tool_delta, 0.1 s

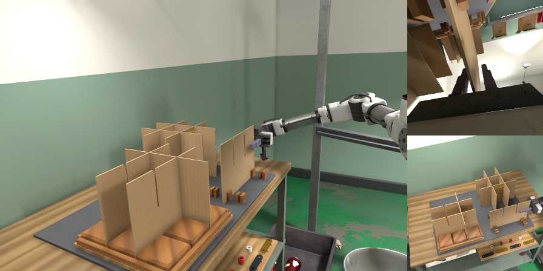R 138 321 1014, -50 0 -87, 87 0 -50, 30. Base. Camera 458, -1 26 96, 100 4 0

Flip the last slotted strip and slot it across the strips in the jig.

R507500502500500500500 B500500500
